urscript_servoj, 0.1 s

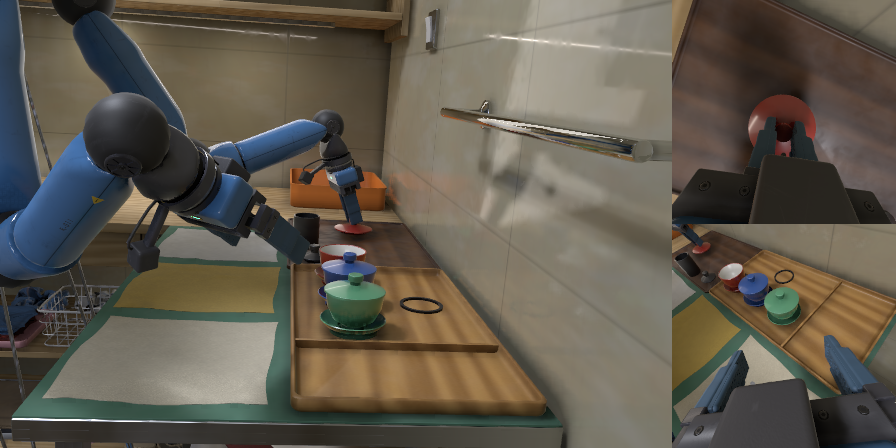R joints 45 8 120 63 -113 -59, 454 -333 975, 54 61 -57, 75 -66 0, 94. L joints 19 27 85 2 -91 -6, 634 397 855, 34 8 -94, 22 -98 0, 21. Torso joints 626. Base. Camera 484 -1059 1159, 7 97 -22, 100 -6 6
servoj([0.7889, 0.1373, 2.0988, 1.0991, -1.9786, -1.0277]) # right
rq_move(0) # right
servoj([0.3297, 0.4676, 1.4779, 0.0367, -1.5948, -0.1058]) # left
rq_move(198) # left
set_torso([0.626])
set_base([0.000, 0.000, 0.0000])

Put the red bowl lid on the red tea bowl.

servoj([0.3216, 0.4798, 1.5423, 0.0342, -1.6719, -0.0955]) # left
rq_move(208) # left
